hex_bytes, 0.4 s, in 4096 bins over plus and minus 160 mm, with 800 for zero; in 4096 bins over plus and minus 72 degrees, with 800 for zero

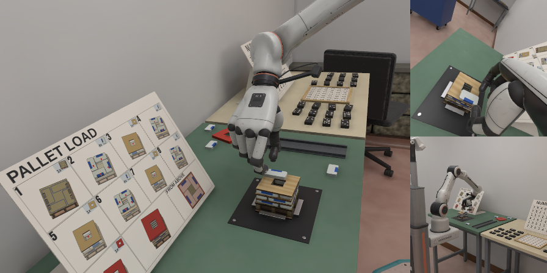R 118 396 648, 7 100 -4, -51 0 -86, 22, tips 24 35 155, 24 95 156, 9 63 95, -15 60 85, -31 57 77. Base. Camera 483, -4 42 91, 100 9 0

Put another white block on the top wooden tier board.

4E651B7847DE7DC9BAD2F8008008008008008007FC7E38578067FD8518057E6827800800800
